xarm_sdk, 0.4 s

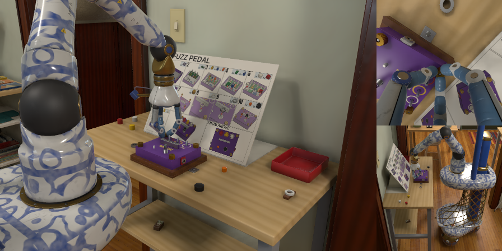R 457 74 58, 0 0 -100, 100 1 0, 8, tips 0 -12 146, 13 4 146, -8 7 145. Base. Camera -272 -591 432, 74 58 -34, 62 -78 0
arm.set_servo_cartesian([456.8, 73.5, 57.6, -179.8, 0.0, 90.8])
arm.set_gripper_position(50)
arm.move_thumb(0.0, -12.0, 145.8)
arm.move_index(12.9, 3.7, 145.7)
arm.move_middle(-8.4, 7.2, 145.3)
base.move(0.0, 0.0, 0.0)

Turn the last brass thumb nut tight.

arm.set_servo_cartesian([457.8, 73.9, 58.4, -180.1, 0.4, 74.1])
arm.set_gripper_position(0)
arm.move_thumb(1.0, 5.3, 135.5)
arm.move_index(-12.9, -1.7, 130.9)
arm.move_middle(7.6, -10.4, 130.9)
